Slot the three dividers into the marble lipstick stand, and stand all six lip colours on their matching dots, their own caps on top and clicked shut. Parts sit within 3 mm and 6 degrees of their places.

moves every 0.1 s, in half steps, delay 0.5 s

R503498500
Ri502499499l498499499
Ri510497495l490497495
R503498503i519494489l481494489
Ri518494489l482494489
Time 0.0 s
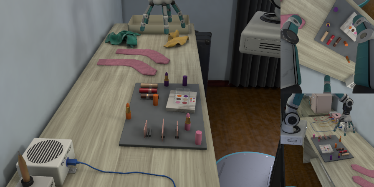C529 R519593557500600500454500411158t500410647i585472647m553573647r447573647l415472647e603475542

Ri516495489l484495489
Ri512496491l488496491
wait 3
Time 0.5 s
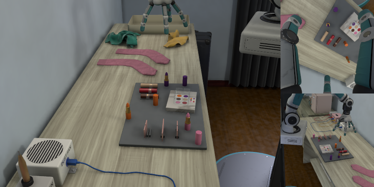C529 R519593557500600500454500411158t500410647i598468640m553573647r447573647l402468640e603475541

Rt500504500m498497500r502497500
R503496500t500507500m496494500r504494500
Rt500510500m494492500r506492500
Rt500510500m494492500r506492500
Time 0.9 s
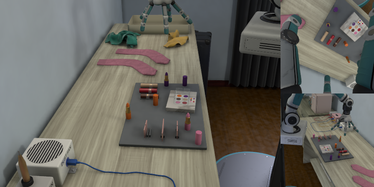C529 R519593557500600500453500411158t500410647i613463629m553573647r447573647l387463629e603475542

Rt500509500m494492500r506492500
Rt500507500m494492500r506492500
Rt500505500m494491500r506491500
Rt500505500m494491500r506491500
R504496501t500506500m494491500r506491500
R506496502t500507500m493491500r507491500
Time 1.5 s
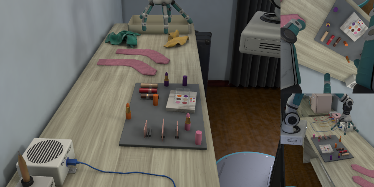C529 R519592557500600500453500411146t500419647i613463629m547565647r453565647l387463629e603475541

Rt500508500m493491500r507491500
Rt500508500m493491500r507491500
Rt500508500m493491500r507491500
Rt500508500m493491500r507491500
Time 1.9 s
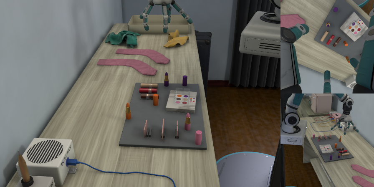C529 R519592557500600500453500411120t500429647i613463629m539554647r461554647l387463629e603475541

Rt500509500m493490500r507490500
Rt500510500m493490500r507490500
Rt500510500m493490500r507490500
R504504501t500511500m493490500r507490500
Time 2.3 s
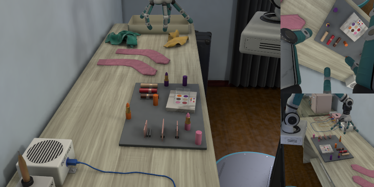C529 R519592557500600500453500411099t500437647i613463629m532544647r468544647l387463629e604475541

R504518501t500511499m493490499r507490499e500518500
R502534501t500511499m493490499r507490499e500536500
R502544501t500511500m493491500r507491500e500546500
R503544500t500511500m497496500r503496500e500544500
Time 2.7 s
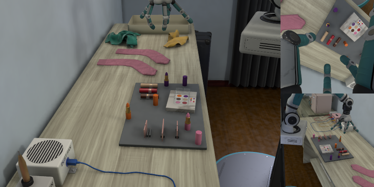C529 R519592557500600500453500411070t500449647i613463629m523532647r477532647l387463629e604475541

R504538501t500511500m497496500r503496500e503542500
R504522501t500511500m498497500r502497500e504530498
Rt500509500m499499499r501499499
Rt500506497i499500501m495493496r505493496l501500501
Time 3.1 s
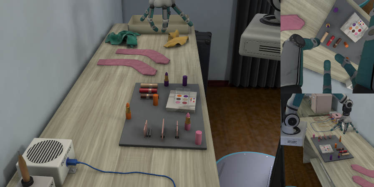C529 R519597557500600500453500411042t500463646i613463629m515520647r485520647l387463629e603479542

Rt500501500i500500499m499499500r501499500l500500499
R502500501t500502501
Rt500507497i499501501m497496497r503496497l501501501
R499502492500504500500t500500501i502500498m501501500r499501500l498500498
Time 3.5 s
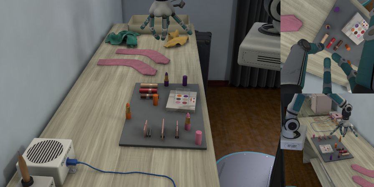C529 R519604557500600500453500411026t500475647i613463629m511515647r489515647l387463629e604487541

R497510472500512500500t500499501i504499496l496499496
R490522448500520500500t500498502i504499496m502503502r498503502l496499496
R484532425500530500500
R480538410499536502500
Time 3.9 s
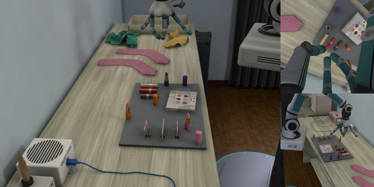C529 R519605557500600500453500411015t500482646i612464630m508512646r492512646l388464630e604487541

R480542404499538502500
R478542403499540502500
R478542403499540502500
R480540404499540502500
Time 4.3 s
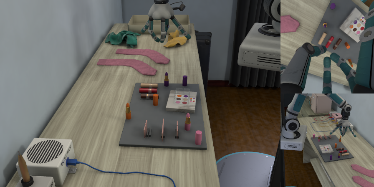C529 R518607551500600500446500416016t500484647i610465632m509512646r491512646l390465632e602488540

R480540404499540502500
R478542403499540502500
R478542403499540502500
R478540403499540502500
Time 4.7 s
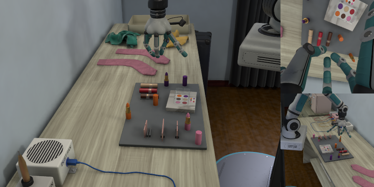C529 R513616531500600500425500434016t500484647i610465632m510513646r490513646l390465632e594491534

R478540403497540500500
R478540403497538500500
R477542404499538502500
R479542406499538502500
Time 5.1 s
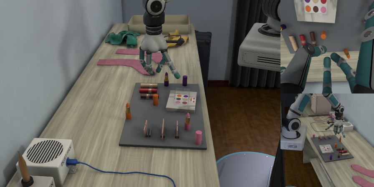C529 R508626510500600501409500459016t500484647i610465632m510513646r490513646l390465632e585497526

R480544410499538502500
R484542428499530502500
R491540457499518502500
R498530480499510502500
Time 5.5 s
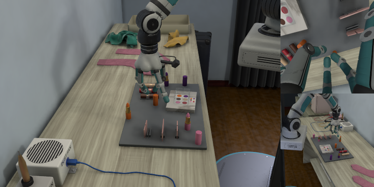C529 R503635488500600500401500487016t500484647i610465632m510513646r490513646l390465632e576506515

R501514496
hold
hold
hold
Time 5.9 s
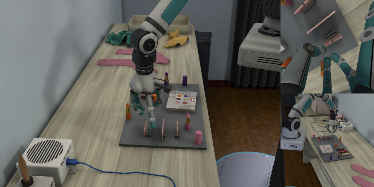C529 R499645469500600501401500513016t500484647i610465632m510513646r490513646l390465632e569517505

R505510504498500499500
R506522505t500502500m499499500r501499500
R505526504t500505500m497496500r503496500
R503522503t500505500
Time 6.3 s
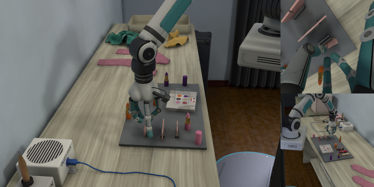C529 R498649467500600500402500518016t500484647i610465632m510513646r490513646l390465632e568520503

R503514503t500505500m497496500r503496500
Rt500505500m497496500r503496500
Rt500505500m497496500r503496500
R502498501t500505500m495494502r505494502
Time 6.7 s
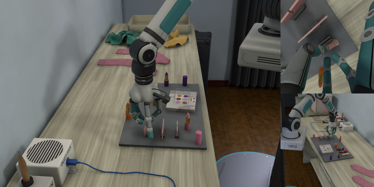C529 R498651467500600500402500518016t500485647i610465632m509513646r491513646l390465632e567521503

Rt500504498i503499497m496495499r503496498l497499497
Rt500509494i501499499m493492492r507492492l499499499
Rt500515489i498500502m490488486r510487486l502500502
Rt500516489i495501504m490487487l505501504
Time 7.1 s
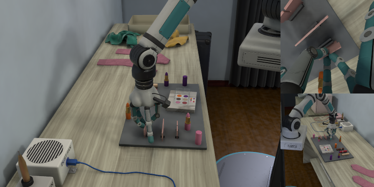C529 R499655467500600500402500517006t500490647i610465632m507509647r493509647l390465632e566523502

R504494501t500514490i493502505m490487489l507502505
R506478502500498500500t500513491i494502505l506502505
R508460506500492500500i494502504l506502504
R518452522499478502500i494502504l506502504
